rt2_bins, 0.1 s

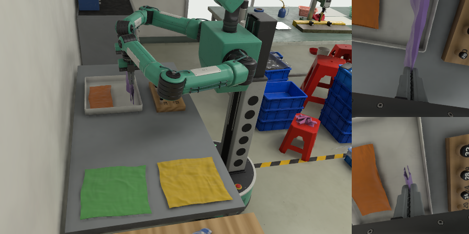R 554 -173 185, -5 -1 -100, -100 3 5, 2. L 559 33 187, -6 -1 -100, -100 2 6, 2. Base. Camera 739 1407 938, -24 -79 -57, -97 25 6

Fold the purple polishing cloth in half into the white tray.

0 124 117 125 129 130 128 254 123 117 125 130 129 128 255 128 128 128
